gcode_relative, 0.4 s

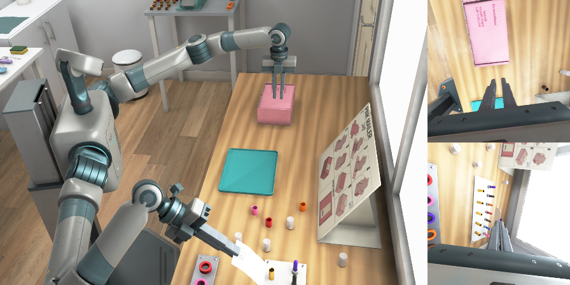R 487 -594 232, 74 -24 -63, 60 -19 77, 0. L 770 199 177, 0 0 -100, 96 -29 0, 16. Base. Camera 437 -1294 1104, 3 80 -60, 99 -9 -8

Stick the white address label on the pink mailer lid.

T1 G91 G1 X30.2 Y113.8 Z-3.0 A0.0 B0.0 C0.0 S0.0
